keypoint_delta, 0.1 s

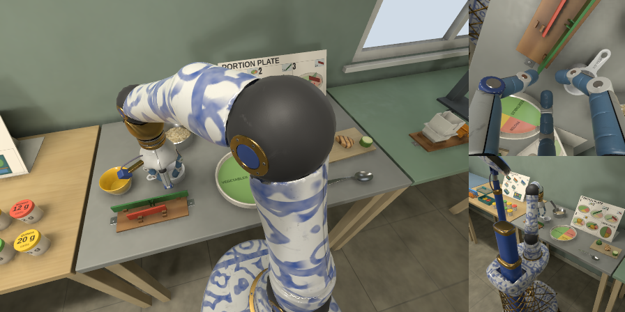R -184 508 354, 1 100 1, -34 0 94, 26, tips 0 -21 147, 18 11 146, -18 10 146. Base. Head -15 49. Camera 632, 0 76 65, 100 0 0

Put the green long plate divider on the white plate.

R488528501497501497498500507t500500500i500500500m500500500
